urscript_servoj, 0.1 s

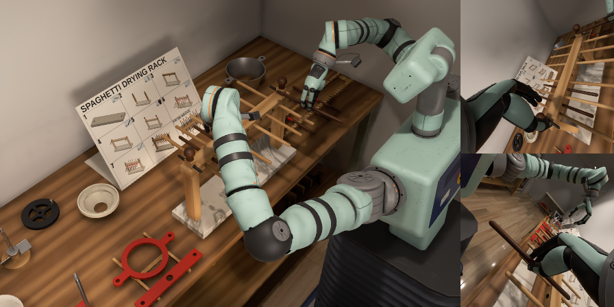R joints 90 51 -46 118 129 -80 20, 369 5 313, -1 10 -99, -2 99 10, 5, tips 12 34 104, 19 51 107, 4 51 107. L joints 80 104 -39 109 140 -90 31, 440 332 386, 0 0 -100, -87 50 0, 35, tips 12 -16 105, 18 -63 105, 4 -63 105. Torso joints 222. Base. Camera -174 992 1250, 45 -53 -72, -76 -65 1
servoj([1.5643, 0.8967, -0.8062, 2.0533, 2.2580, -1.4023, 0.3500]) # right
rq_move(238) # right
set_thumb([0.012, 0.034, 0.104]) # right
set_index([0.019, 0.051, 0.107]) # right
set_middle([0.004, 0.051, 0.107]) # right
servoj([1.3886, 1.8113, -0.6731, 1.9022, 2.4512, -1.5674, 0.5462]) # left
rq_move(146) # left
set_thumb([0.012, -0.016, 0.105]) # left
set_index([0.018, -0.063, 0.105]) # left
set_middle([0.004, -0.063, 0.105]) # left
set_torso([0.222])
set_base([0.000, 0.000, 0.0000])

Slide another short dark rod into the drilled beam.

servoj([1.5049, 0.8639, -0.8502, 2.1465, 2.1125, -1.3299, 0.4033]) # right
rq_move(255) # right
set_thumb([0.012, 0.042, 0.101]) # right
set_index([0.019, 0.048, 0.106]) # right
set_middle([0.004, 0.046, 0.106]) # right
set_thumb([0.012, -0.015, 0.104]) # left
set_index([0.018, -0.063, 0.106]) # left
set_middle([0.003, -0.063, 0.106]) # left
